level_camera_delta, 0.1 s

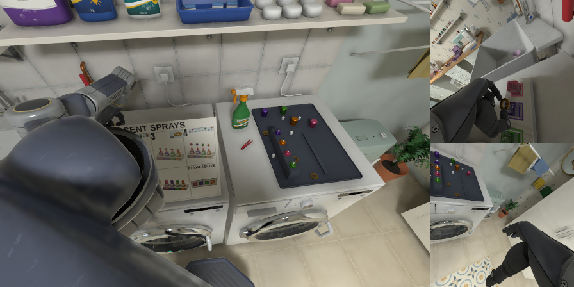R 462 420 -48, 0 100 0, 63 0 78, 96, tips 15 -12 123, 21 106 124, 4 106 125, -13 107 122, -28 104 102. L -420 577 532, 0 100 0, 91 0 41, 11, tips 18 -29 107, 18 -64 108, 6 -45 65, -10 -42 57, -22 -41 52. Base. Head 39 52. Camera 676, 0 79 62, 100 0 0

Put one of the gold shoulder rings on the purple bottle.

R500500500t500500500 L499504500500499500489t500498499i501505498m500500500r500500500l500500500 B500500500
